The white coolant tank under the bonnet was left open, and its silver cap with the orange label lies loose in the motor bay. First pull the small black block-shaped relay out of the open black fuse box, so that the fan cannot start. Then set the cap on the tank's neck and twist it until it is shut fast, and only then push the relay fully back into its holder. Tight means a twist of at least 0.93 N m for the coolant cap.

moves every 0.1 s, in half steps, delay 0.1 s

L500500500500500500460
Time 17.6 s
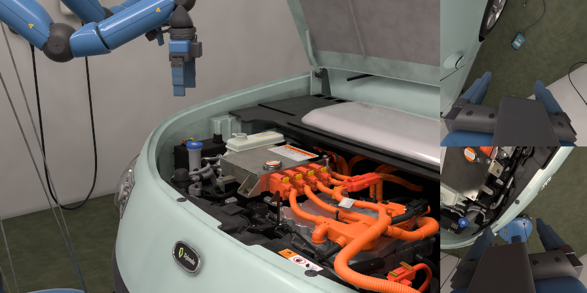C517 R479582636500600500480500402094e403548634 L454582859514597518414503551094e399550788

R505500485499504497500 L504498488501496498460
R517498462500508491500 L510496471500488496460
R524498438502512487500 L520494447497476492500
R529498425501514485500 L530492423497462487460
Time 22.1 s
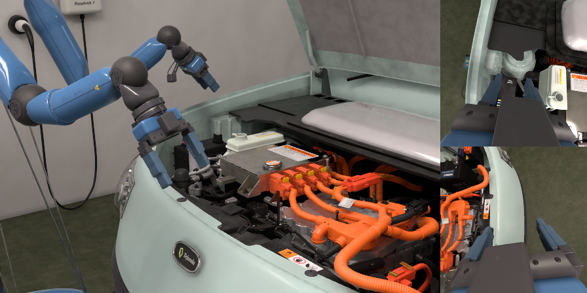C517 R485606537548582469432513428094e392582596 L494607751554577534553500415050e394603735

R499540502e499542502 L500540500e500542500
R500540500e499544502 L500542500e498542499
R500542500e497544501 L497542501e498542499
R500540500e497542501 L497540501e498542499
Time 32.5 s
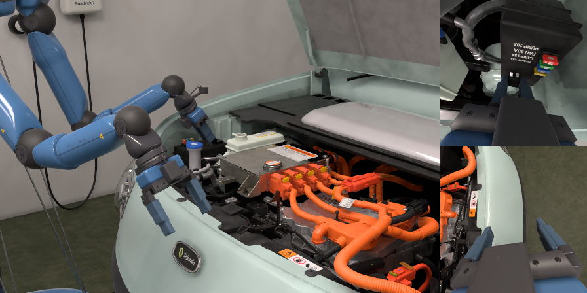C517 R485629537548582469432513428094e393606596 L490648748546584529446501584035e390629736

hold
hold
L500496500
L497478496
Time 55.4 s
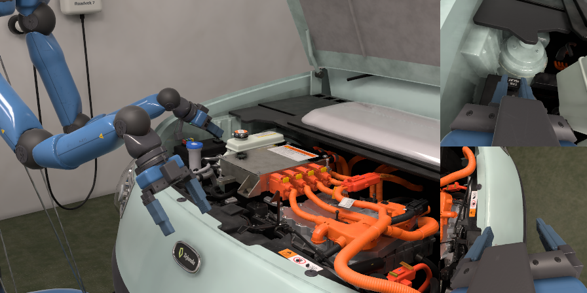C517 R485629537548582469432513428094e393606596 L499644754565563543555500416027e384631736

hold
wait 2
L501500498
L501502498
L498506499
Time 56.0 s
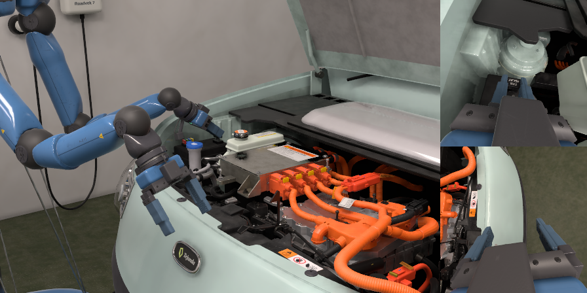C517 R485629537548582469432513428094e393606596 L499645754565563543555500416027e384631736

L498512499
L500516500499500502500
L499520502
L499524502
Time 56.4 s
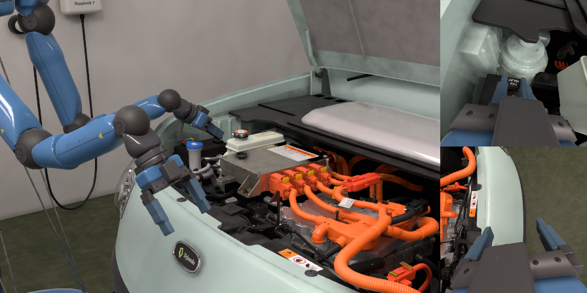C517 R484629537548582469432513428094e393606596 L499645754566562543555500416027e384631736

L499526502
hold
hold
L499532502
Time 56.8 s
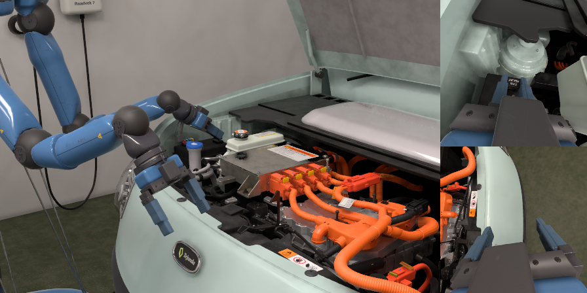C517 R484629537548582469432513428094e393606596 L499646754566561543555500416027e383631736

L499540502
L499546502
L499552502
L499552502
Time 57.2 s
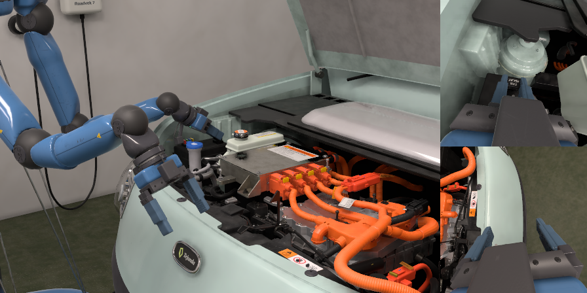C517 R484629537548582469432514428094e393606596 L499647754567560544555499416027e383631736

L499552502
hold
L499550502
L499540502
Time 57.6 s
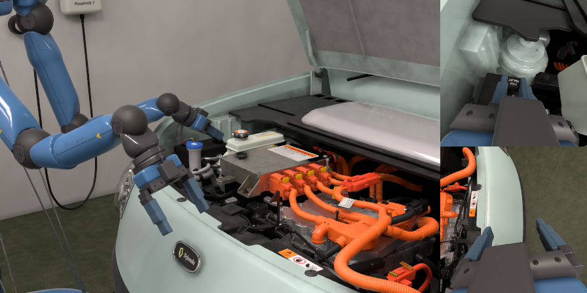C517 R484629537549582469432514428094e393606596 L499647754567560544555500416027e383631736

L499526502
L499514502
L499502502
L500498500
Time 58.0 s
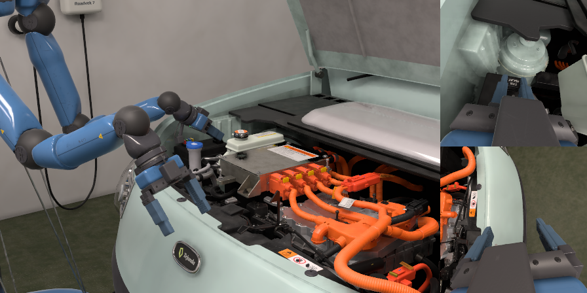C517 R485629537548582469432513428094e393606596 L499647754565563542555500416027e383631736

L500496500
hold
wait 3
L498498499501500498525
hold
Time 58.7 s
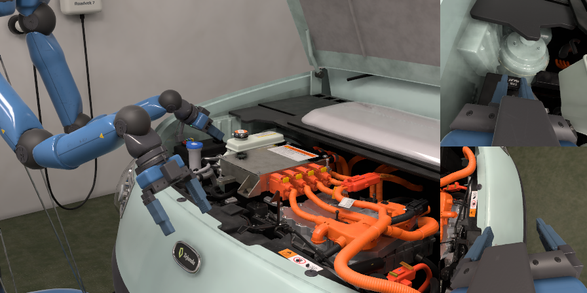C517 R485629537548582469432513428094e393606596 L499647754565564542555500416027e384631736

hold
hold
hold
hold
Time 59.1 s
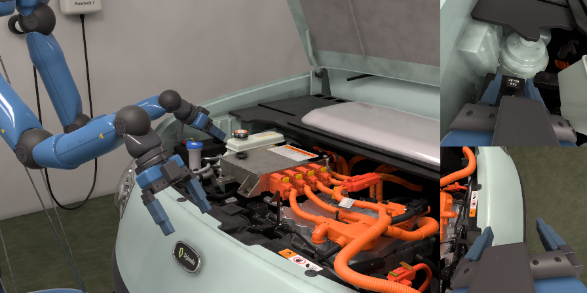C517 R485629537548582469432513428094e393606596 L499647754565563542555500416052e384631736

L500500500
L496486498
L491466496499500502500
L483444489498500504500
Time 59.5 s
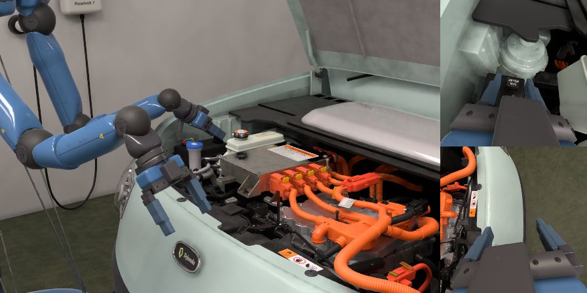C517 R485629537548582469432513428094e393606596 L497642753565564542555500416052e384631735

L473430482496500509500
L463426475490500515500
L456430471485500521500
L454434470485500521500
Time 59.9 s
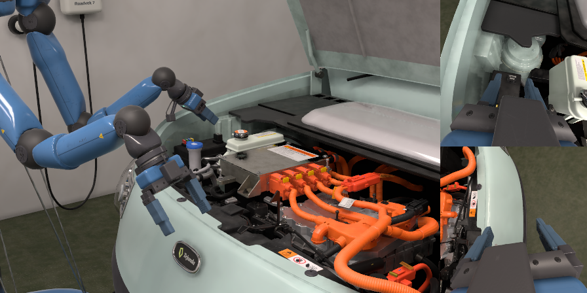C517 R485629537548582469432513428094e393606596 L489625748556574536554500416052e390629734

L460442473487500521500
L470458479489500517500
L480472486492500512500
L489486495
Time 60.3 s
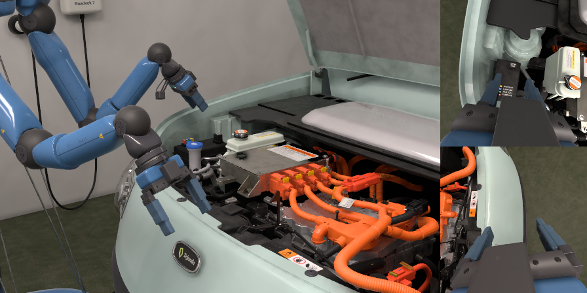C517 R485629537548582469432513428094e393606596 L483618744549582531554500416052e398626733

hold
hold
hold
hold
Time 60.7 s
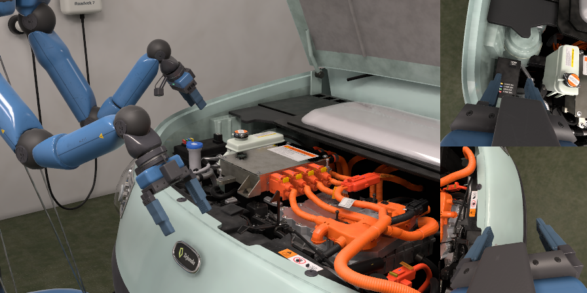C517 R485629537548582469432513428094e393606596 L483617744548582531554500416052e398625733

hold
hold
hold
hold
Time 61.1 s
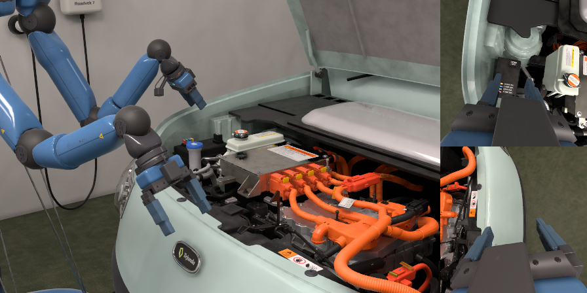C517 R485629537548582469432513428094e393606596 L483617744548582531554500416052e398625733

hold
hold
hold
hold
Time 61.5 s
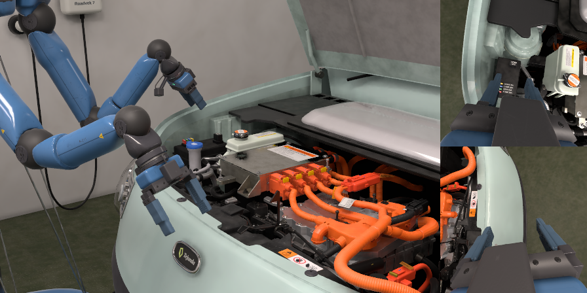C517 R485629537548582469432513428094e393606596 L483617744548582531554500416052e398625733

done
